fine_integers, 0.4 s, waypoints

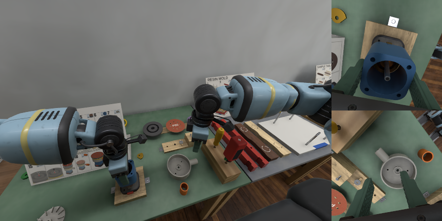R 421 -223 180, 0 -1 -100, -87 50 -1, 44. L 418 61 123, -2 0 -100, -100 -1 2, 68. Base. Head -16 36. Camera 168 -24 567, 77 -22 -59, -28 -96 0
42094,-22296,18043,15716,-27159,235,4433,41846,6114,12295,22220,-22076,-220,6766,0,0,0,-2799,6367

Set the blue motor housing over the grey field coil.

42013,-22290,18062,15719,-27160,237,4433,41877,6126,11257,22220,-22087,-218,5386,10,41,2,-2701,6390
